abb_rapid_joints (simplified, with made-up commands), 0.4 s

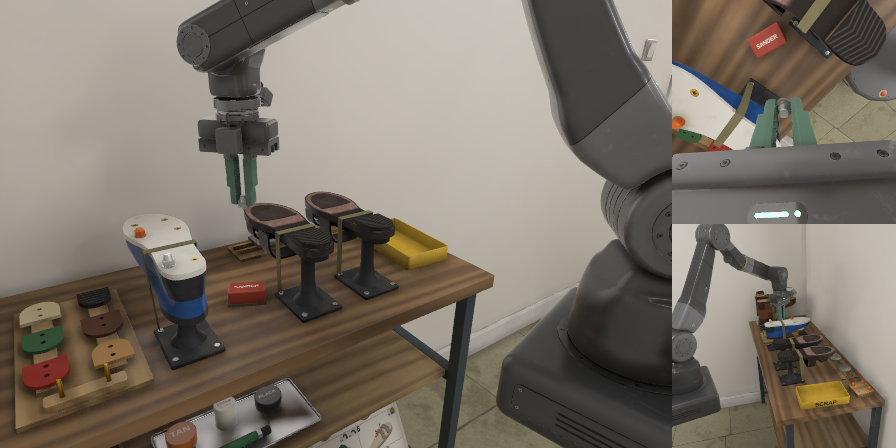R joints -28 41 73 0 66 -93, 582 199 225, 0 0 -100, -86 -51 0, 14. Torso joints 466. Base. Camera 7 589 452, 64 -67 -37, -72 -69 1
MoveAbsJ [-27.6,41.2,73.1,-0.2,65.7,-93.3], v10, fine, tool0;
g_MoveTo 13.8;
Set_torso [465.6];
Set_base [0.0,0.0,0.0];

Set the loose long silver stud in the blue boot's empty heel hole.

MoveAbsJ [-35.9,43.0,70.1,0.1,66.7,-100.2], v300, fine, tool0;
g_MoveTo 8.9;
Set_base [-0.1,-0.1,0.0];
